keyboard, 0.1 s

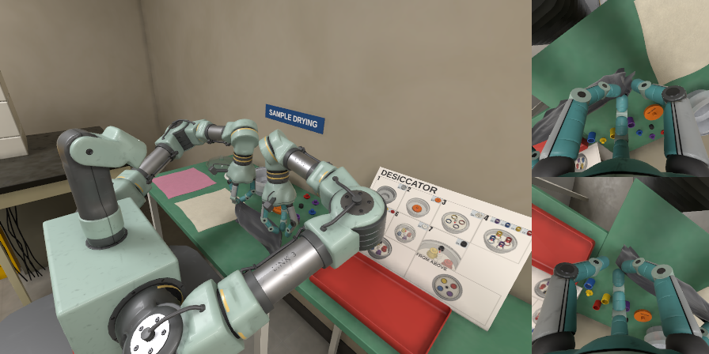R 56 456 602, 9 99 -10, -64 14 75, 13, tips 0 -27 147, 11 4 143, -4 -1 142. L -77 456 757, -9 99 10, -65 -14 75, 14, tips 0 26 147, 9 -3 142, -8 -2 142. Base. Camera 616, 1 44 90, 100 -3 0

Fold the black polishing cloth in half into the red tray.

R> a3 r3 s2 x13 L> a3 r3 s2 x14
